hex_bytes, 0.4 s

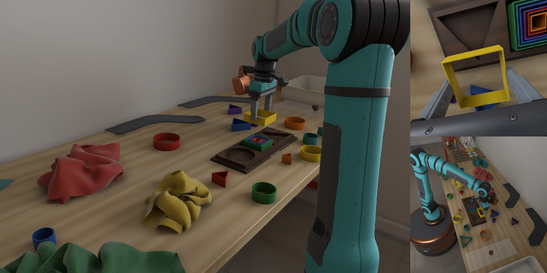R 206 378 1106, 0 100 0, -62 0 -78, 82. Camera 462, 1 39 92, 100 -3 0

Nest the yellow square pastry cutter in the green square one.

9DEBA5851800800800477
